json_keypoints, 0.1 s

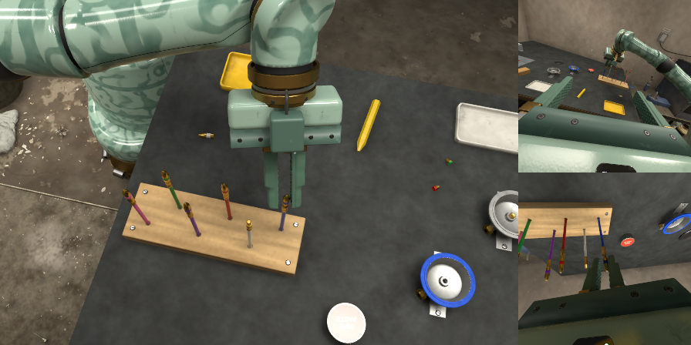R 732 -103 142, 49 -33 -81, 57 82 1, 14. L 455 259 241, 67 -74 -10, -74 -67 6, 110. Camera 861 -238 627, -32 24 -92, 60 80 0
{"right": {"points": [673.0, -63.3, 238.6, 722.2, -116.6, 141.5, 741.4, -88.6, 141.8]}, "left": {"points": [374.5, 347.2, 252.9, 406.7, 214.8, 245.1, 502.4, 302.4, 236.9]}}

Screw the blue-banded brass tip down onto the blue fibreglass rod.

{"right": {"points": [661.4, -97.7, 238.7, 730.2, -120.6, 141.6, 733.4, -86.7, 141.9]}, "left": {"points": [374.5, 348.0, 252.6, 406.9, 215.7, 244.7, 502.5, 303.4, 236.6]}}
